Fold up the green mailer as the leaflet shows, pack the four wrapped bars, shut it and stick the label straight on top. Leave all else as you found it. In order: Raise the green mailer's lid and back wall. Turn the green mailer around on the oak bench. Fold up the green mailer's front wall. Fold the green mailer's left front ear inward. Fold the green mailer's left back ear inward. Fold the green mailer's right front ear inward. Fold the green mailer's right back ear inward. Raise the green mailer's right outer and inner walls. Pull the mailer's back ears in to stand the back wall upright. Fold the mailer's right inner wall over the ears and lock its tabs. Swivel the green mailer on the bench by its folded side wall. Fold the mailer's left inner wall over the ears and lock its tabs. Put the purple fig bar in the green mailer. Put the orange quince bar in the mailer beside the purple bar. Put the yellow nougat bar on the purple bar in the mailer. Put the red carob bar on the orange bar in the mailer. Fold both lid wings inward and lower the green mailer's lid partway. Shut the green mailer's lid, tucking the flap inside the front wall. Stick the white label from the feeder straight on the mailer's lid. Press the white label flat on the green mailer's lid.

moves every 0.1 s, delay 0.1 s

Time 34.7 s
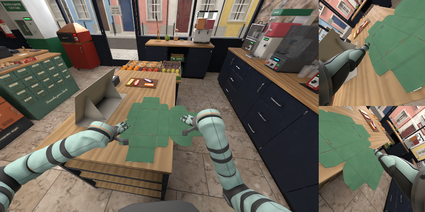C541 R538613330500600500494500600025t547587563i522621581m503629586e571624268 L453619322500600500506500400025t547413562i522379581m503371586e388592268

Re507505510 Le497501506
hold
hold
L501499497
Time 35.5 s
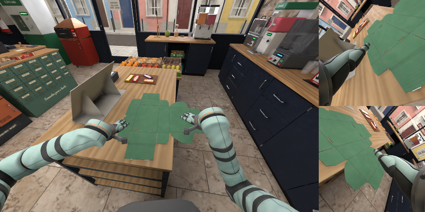C542 R538611326500600501493499600025t547587563i522621581m503629586e575621267 L453616320500600500505500400025t547413562i522379581m503371586e387588268

R503541456518484505500 L505517514504514500500
R503542455518483506500 L504518515505515499500
R502542457518483506500 L503519516505515499500
R501544462518483506500 L502519517504515499500
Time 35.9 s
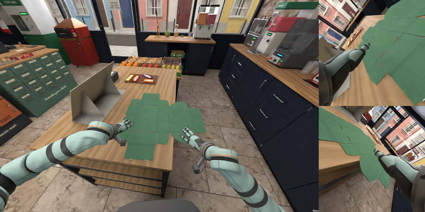C542 R538626312492597521475478594025t547587563i522621581m503629586e600620233 L455623326501600504488504401025t547413562i522379581m503371586e386591264

R501546473518484508500 L502519517504515499500
R503549486519485510500 L503519517504515498500
R504552499519486511500 L503519515504515498500
R504551510518488512500 L503519513504513499500
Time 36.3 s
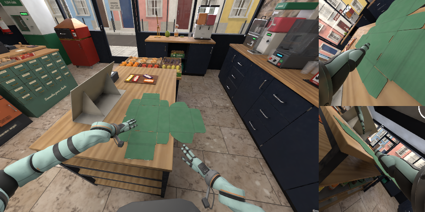C542 R538648300472585545457447573025t547587563i522621581m503629586e608610209 L456633335504599510463511408025t547413562i522379581m503371586e387593264

R503543519515490511500 L502515509503508499500
R502531529511492509500 L500512504
R501515543506496505500 L500511501
R501503553 L500511499
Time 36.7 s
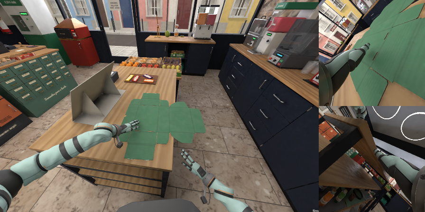C542 R539666309452566557457425551025t547587563i522621581m503629586e599619216 L457640339507599513452514414025t547413562i522379581m503371586e388594264

R501498556 L500511499
R501496555 L500511499
R500493550 L500511499
R500490544 L500510498
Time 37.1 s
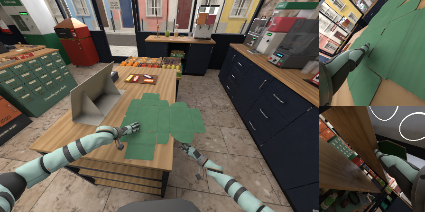C542 R539667333450565558458424549025t547587563i522621581m503629586e596622239 L457646339507599513452515414025t547413562i522379581m503370584e389597263

R500488536 L500508498i500502502m501503503
R500488527 Li501503503m501503504
R500492513 Li501503503m501504505
R500497503 Li501504504m501505506
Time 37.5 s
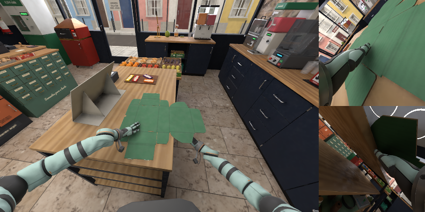C542 R539663350450565558458424549025t547587563i522621581m503629586e594619254 L457648339508599515452517414028t547413562i522377578m503367579e390598262

R500498500500500500500 Lm501506507
R500499499 Li501505506m501506508
R500496499 Li501505507m501507509
R500487499498500498500 L500503499i501506507
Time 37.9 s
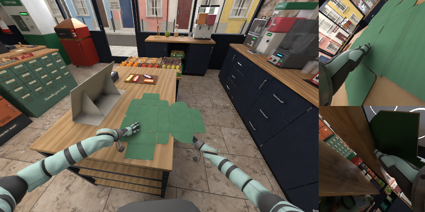C542 R539662350451565558458424549025t547587563i522621581m503629586e594619255 L457648339508598515452517414028t547413562i522377578m503367580e390599262

R499479499496500497500 Lm501508510
R495476498496500496500 Lm501509511
R489476498495500496500m501501499 Lm501510511
R480478498494500495500i500498502 Lm501511512
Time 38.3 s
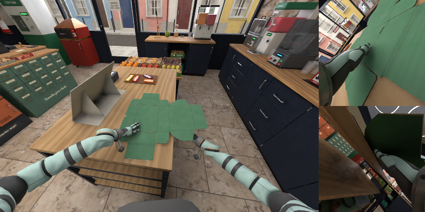C542 R537654350454571554454429554024t547587563i522621581m503627587e601615255 L457648339509598516452518414027t547413562i523378579m503368581e390599262

R474481498494500494500 Li501505506m502511512
R470485498494500495500i501499500 Lm502512513
R469488498494500495500i501501498m502503496 Lm502513513
R474486498495500495500i501502497m502504496 Li501507508m502513514
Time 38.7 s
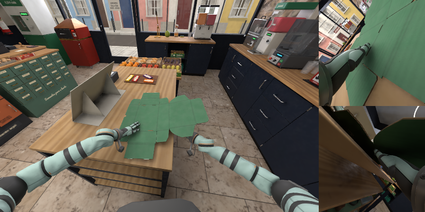C542 R526648349461579547450439561022t547587563i522618584m503627588e604609262 L457647340509598517453519414027t547413562i523377579m503368582e389599262

R481483499496500496500i501503496m502504496 Lm502514514
R484481499496500496500m502503496 Li501508509m502515515
R484480499495500496500i502503497m502501498e501480524 Li501509510
R482481499494500496500m502500500e498480526 Lm502516515
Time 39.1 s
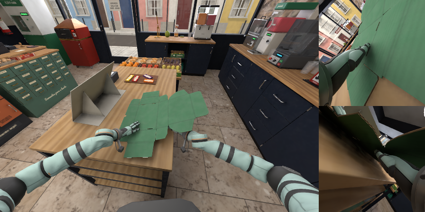C542 R518642349467585541447447566023t547587563i520617584m503629586e603604271 L457646340510598518453521414028t547413562i522377578m503369582e389599261

R480482499494501495500i504504496m502499500e493483525 Li502510511m503516516
R477484498492502493500i504504495m500501498 Lm503517516
R474485497490503492500i505505494m499501499 Li503511512m503517516
R474487497489504491500t503500498m498500499 Lm504518516
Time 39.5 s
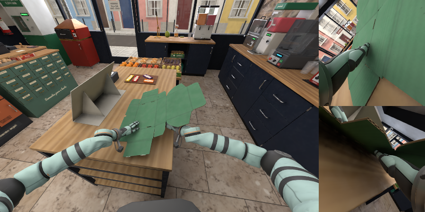C542 R510636348475591532445460573023t544587564i521619583m505626589e600597282 L457645340511597520454523414026t546412561i521376577m502369583e389599261

R474489497488505491500i505504495 Li504512513m504518516
R475492497488505492500t505500497i505504495m499502498 Li505513514m504518516
R475496497489504493500t506499497 Lt502503504i505513514m506518516
R475502500492502493500t512498499 Lt503504505i508514515m507518516
